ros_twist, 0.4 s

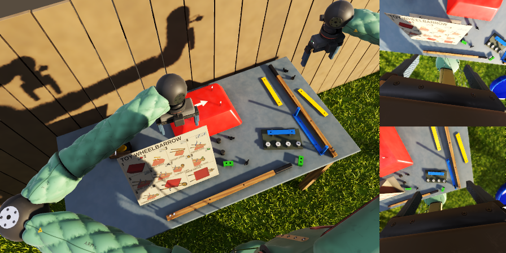R 746 -361 474, 0 0 -100, 0 -100 0, 110. L 592 248 507, 0 0 -100, 0 -100 0, 110. Base. Camera 124 274 1303, 50 -7 -87, -26 -96 -8

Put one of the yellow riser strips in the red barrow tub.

right_twist: {linear: {x: -0.002, y: -0.001, z: 0.001}, angular: {x: 0.00, y: 0.00, z: 0.00}}
right_gripper: {position: 0.110}
left_twist: {linear: {x: -0.002, y: -0.001, z: 0.001}, angular: {x: 0.00, y: 0.00, z: 0.00}}
left_gripper: {position: 0.110}
cmd_vel: {linear: {x: 0.142, y: -0.011}, angular: {z: 0.087}}
